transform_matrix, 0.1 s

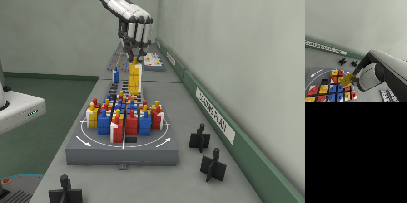R 624 151 315, 6 2 -100, 100 -6 6, 0, tips 22 50 176, 23 79 178, 9 63 89, -14 60 80, -31 59 73. Camera 907 -492 443, -29 88 -37, 94 34 7
matrix: 0.054 0.997 0.063 0.624 0.998 -0.056 0.022 0.151 0.025 0.062 -0.998 0.315; gripper: 0.000; thumb: 0.022 0.050 0.176; index: 0.023 0.079 0.178; middle: 0.009 0.063 0.089; ring: -0.014 0.060 0.080; little: -0.031 0.059 0.073

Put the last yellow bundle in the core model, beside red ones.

matrix: 0.175 0.982 0.066 0.645 0.984 -0.176 0.004 0.100 0.016 0.064 -0.998 0.312; thumb: 0.023 0.064 0.172; index: 0.026 0.065 0.173; little: -0.030 0.059 0.073
